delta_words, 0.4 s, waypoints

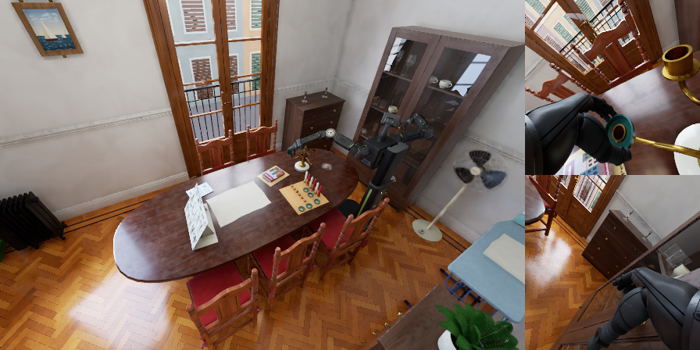R 1538 1154 2127, 0 100 0, -52 0 85, 81, tips 13 -10 103, 18 89 104, 3 90 105, -11 90 102, -24 88 86. L 335 1318 1839, 5 100 0, 73 -4 -68, 51, tips 13 -6 105, 20 -70 106, 5 -69 105, -8 -36 47, -18 -35 43. Base. Camera 1497, 2 66 75, 100 -3 0

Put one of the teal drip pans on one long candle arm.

R right 0 L right 1 down 17 close 15t501485499i498508499m501509498r500501501l500501501 B500500500
